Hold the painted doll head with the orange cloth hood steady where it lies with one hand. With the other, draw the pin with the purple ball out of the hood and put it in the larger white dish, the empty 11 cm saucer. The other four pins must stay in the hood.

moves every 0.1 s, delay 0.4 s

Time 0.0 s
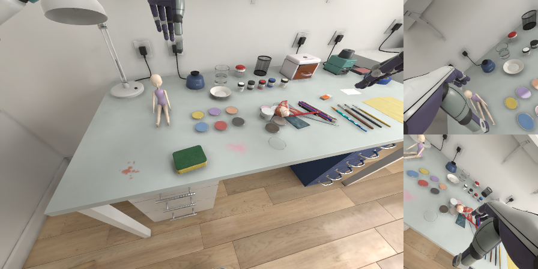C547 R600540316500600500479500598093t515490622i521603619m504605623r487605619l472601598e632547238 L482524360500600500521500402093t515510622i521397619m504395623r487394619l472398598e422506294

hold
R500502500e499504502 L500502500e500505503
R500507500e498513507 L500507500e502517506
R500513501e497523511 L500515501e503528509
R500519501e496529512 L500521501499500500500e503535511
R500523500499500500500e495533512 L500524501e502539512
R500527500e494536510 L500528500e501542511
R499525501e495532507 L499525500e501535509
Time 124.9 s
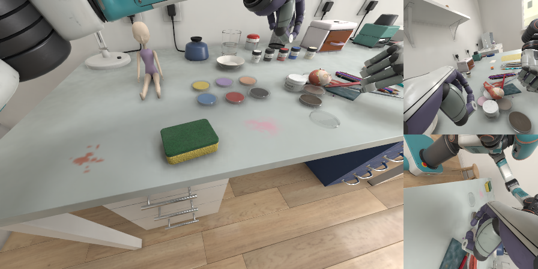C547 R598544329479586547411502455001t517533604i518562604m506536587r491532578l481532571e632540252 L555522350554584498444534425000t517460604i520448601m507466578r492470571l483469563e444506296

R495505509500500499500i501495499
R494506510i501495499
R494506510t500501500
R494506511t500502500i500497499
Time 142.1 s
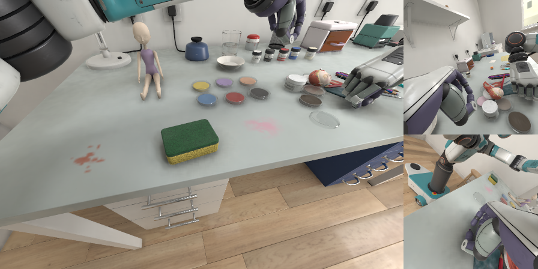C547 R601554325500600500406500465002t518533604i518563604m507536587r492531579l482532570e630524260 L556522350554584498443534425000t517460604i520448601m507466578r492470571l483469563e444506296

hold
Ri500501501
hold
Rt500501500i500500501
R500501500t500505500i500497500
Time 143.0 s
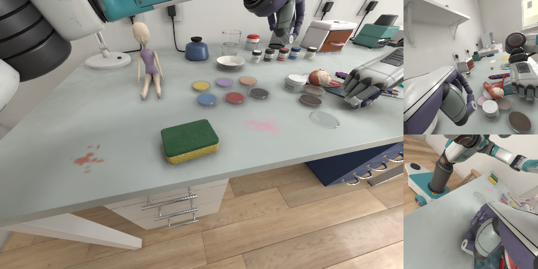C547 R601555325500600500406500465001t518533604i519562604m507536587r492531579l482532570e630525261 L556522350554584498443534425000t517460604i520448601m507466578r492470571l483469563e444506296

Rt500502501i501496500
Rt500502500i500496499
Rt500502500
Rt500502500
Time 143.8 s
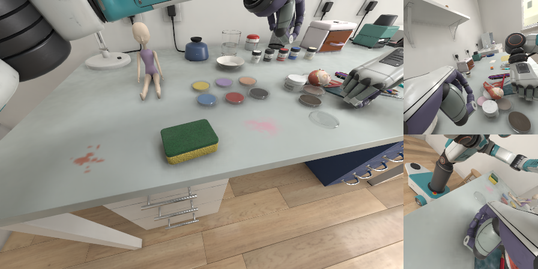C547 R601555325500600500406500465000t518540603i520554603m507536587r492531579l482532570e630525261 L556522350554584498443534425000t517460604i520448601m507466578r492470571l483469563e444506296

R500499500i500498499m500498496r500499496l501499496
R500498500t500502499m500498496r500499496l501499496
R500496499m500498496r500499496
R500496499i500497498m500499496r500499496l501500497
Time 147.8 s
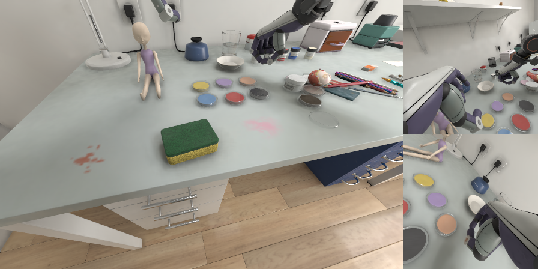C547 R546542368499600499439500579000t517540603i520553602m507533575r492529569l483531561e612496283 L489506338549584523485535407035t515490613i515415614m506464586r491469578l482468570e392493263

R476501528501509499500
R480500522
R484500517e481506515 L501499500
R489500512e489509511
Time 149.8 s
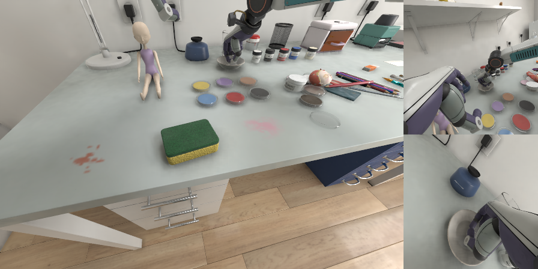C547 R527551395500600500465500594000t517540603i520553602m507533575r492529569l483531561e583493305 L489506338549584523485535407035t515490613i515415614m506464586r491469578l482468570e392493263

R499501500
hold
hold
L500499500
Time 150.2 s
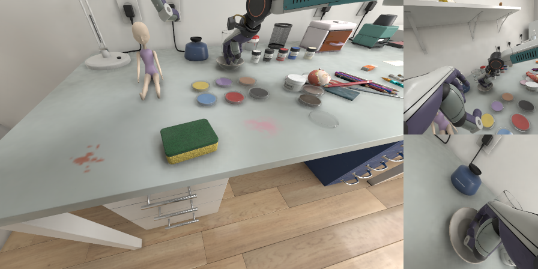C547 R527553395500600500464500593000t517540603i520553602m507533575r492529569l483531561e583494306 L489506337549584523485535407035t515490613i515415614m506464586r491469578l482468570e392493263

Rt501502499i500498499
Rt500501500i500499500r500500499l500500501 L501499500
R501500499t500499500i500501500r500500499l500500499
R500499500r499500500l501500500
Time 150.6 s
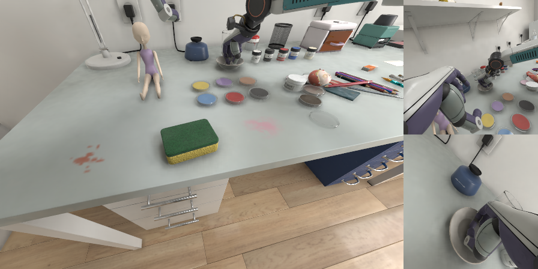C547 R526553395500600500464500593000t517540603i520553602m507533575r492529569l483531561e583494306 L489506337549584523485535407035t515490613i515415614m506464586r491469578l482468570e391493263

R500499500t500498500i500501500r499500500l501500500
R500498499t500498501i500502501r500500501l500500501
Rt500496500i499504501m500500501l500500502
R500498500t500495502i499507502m500501503r500501503l500500503
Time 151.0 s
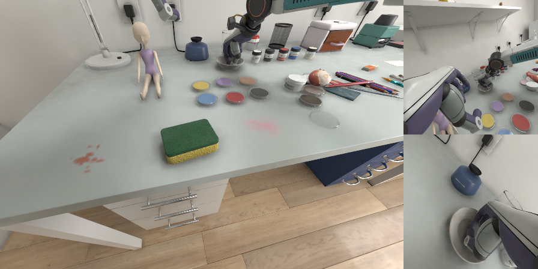C547 R527553395500600500465500594000t517540603i520553602m507533575r492529569l483531561e583494306 L489506338549584523485535407035t515490613i515415614m506464586r491469578l482468570e392493263

Rt500496501m500502505l500500505
Rt500499501m500502506r500501503l500500505
Rm499502505r500501503l500500504
R500498499t500499500i499503501r500501503
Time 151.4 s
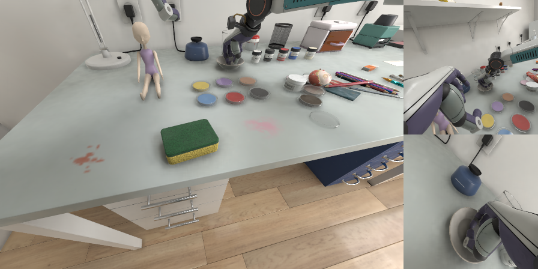C547 R527552395500600500465500594000t517537603i519556603m507533576r492529570l483530562e583493306 L489506338549584523485535407035t515490613i515415614m506464586r491469578l482468570e392493263

R500494499t500495500i498507501m500501503r499501503l500501503
R500488500t500491500i498509501m500501503
R501478500t500490501i499510500r500500502l500501502 L501500500
R503469498t499490503i499510500m500500502r500500501l500501502
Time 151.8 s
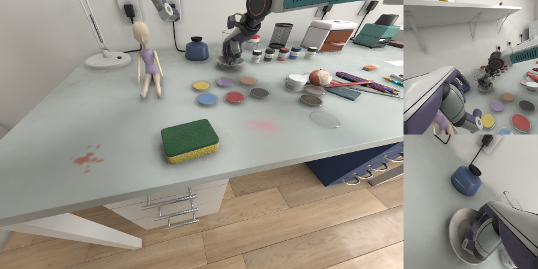C547 R527552395500600500465500594000t517534604i519561604m506535582r492531575l482530566e583493306 L489506338549584523485535407035t515490613i515415614m506464586r491469578l482468570e392493263

R505463492t499492502i499508500m500500502
R508462484
R514470473l500501501 L500499499
R518480466i500501500 L500499499
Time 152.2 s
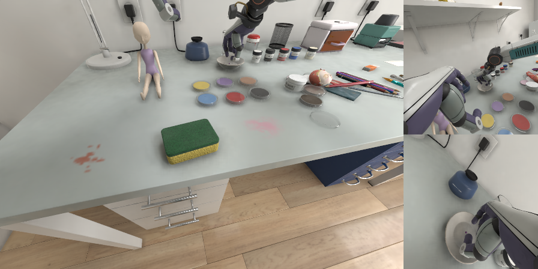C547 R527545395500600500465500594014t517525605i517571605m506536585r491531578l482531569e582492305 L489506338549584523485535407035t515490613i515415614m506464586r491469578l482468570e392493263

R517486467 L500499499
R514488472
R511491478
R508494484
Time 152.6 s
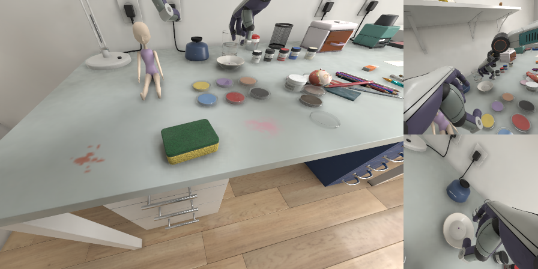C547 R532532386500600500465500594023t517519606i516577605m506536587r491531578l482532570e588486299 L489506338549584523485535407035t515490613i515415614m506464586r491469578l482468570e392493263

R504497492
hold
hold
hold
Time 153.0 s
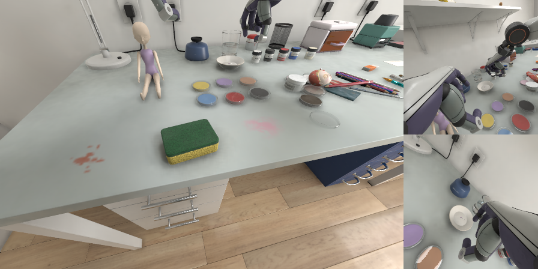C547 R537527375500600500465500594023t517519606i517577605m506536587r491531578l482532570e598484290 L489506337549584523485535407035t515490613i515415614m506464586r491469578l482468570e391493263

hold
L500499499
R500499500
R499499500
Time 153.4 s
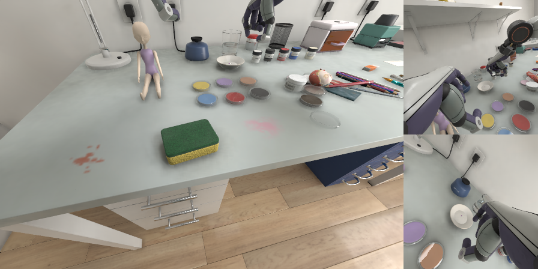C547 R538527374500600500465500594023t517519606i517577605m506536587r491531578l482532570e600484288 L489506337549584523485534407035t515490613i515415614m506464586r491469578l482468570e392493263

hold
hold
hold
hold
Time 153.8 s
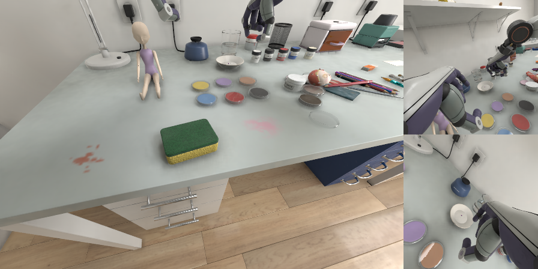C547 R538527374500600500465500593023t516519606i517577605m506536587r491531578l482532570e600484288 L489506337549584523485535407035t515490613i515415614m506464586r491469578l482468570e392493263

hold
hold
hold
hold
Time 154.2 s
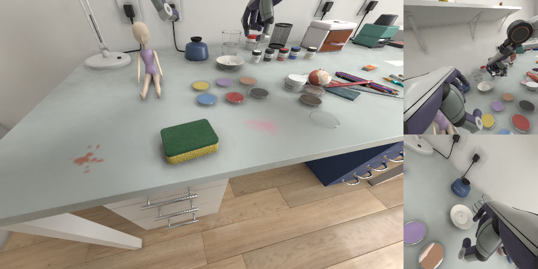C547 R538527374500600500464500593023t516519606i517577605m506536587r491531578l482532570e599484288 L489506338549584523485535407035t515490613i515415614m506464586r491469578l482468570e391493263

hold
hold
hold
hold
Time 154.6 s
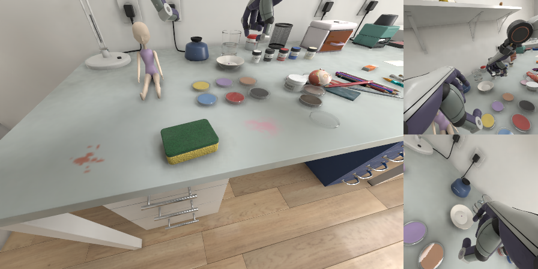C547 R538527374500600500464500593023t516519606i517577605m506536587r491531578l482532570e599484288 L489506338549584523485535407035t515490613i515415614m506464586r491469578l482468570e391493263

hold
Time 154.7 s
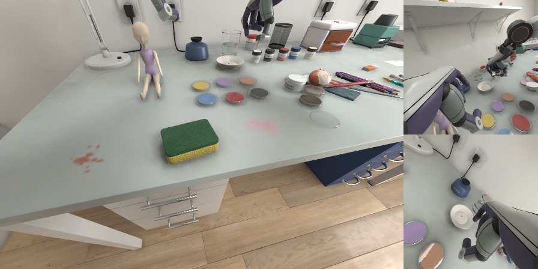C547 R538527374500600500464500593023t516519606i517577605m506536587r491531578l482532570e599484288 L489506338549584523485535407035t515490613i515415614m506464586r491469578l482468570e391493263

hold
hold
L501499499
hold
L501500500
hold
hold
hold
hold
L500499499
hold
hold
hold
hold
hold
hold
hold
hold
hold
hold
R500499499 L500499499
hold
L499500500
hold
hold
R500499499
hold
hold
R502499499
hold
hold
R499500500
hold
hold
hold
hold
hold
L500499499
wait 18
L500499499
R500499500
R499499500
hold
hold
R500500500
hold
hold
R501499499
hold
hold
hold
hold
hold
hold
hold
L500499499
hold
hold
hold
L501499500
hold
hold
L499499499
hold
hold
hold
hold
hold
hold
hold
hold
hold
hold
R500499499 L500499499
hold
hold
hold
R499499500
hold
hold
R501499499
hold
hold
hold
hold
hold
hold
hold
hold
hold
hold
hold
R501500500
hold
hold
hold
hold
hold
hold
hold
hold
hold
hold
hold
hold
hold
hold
L499499498
hold
R499500500
hold
R499499500
hold
hold
hold
R502499499 Le501497499
done
